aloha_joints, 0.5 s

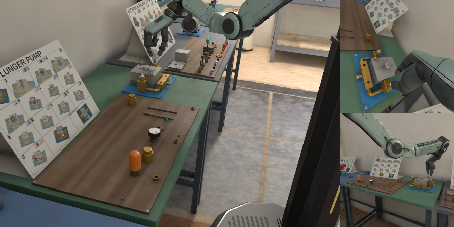R joints 54 37 65 37 -92 -73, 553 -431 931, 1 0 -100, 91 41 1, 9, tips 20 36 148, 21 77 150, 8 52 89, -13 48 80. Torso joints 710. Base. Camera 496 1088 1458, -2 -88 -48, -100 -1 6
[0.937, 0.652, 1.131, 0.637, -1.606, -1.281, 0.08, 0.020, 0.036, 0.148, 0.021, 0.077, 0.150, 0.008, 0.052, 0.089, -0.013, 0.048, 0.080, 0.710, 0.000, 0.000, 0.000]

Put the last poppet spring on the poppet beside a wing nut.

[0.838, 0.374, 1.608, 0.574, -1.640, -0.961, 0.08, 0.019, 0.036, 0.148, 0.020, 0.076, 0.150, 0.007, 0.052, 0.089, -0.013, 0.049, 0.079, 0.710, 0.000, 0.000, 0.000]
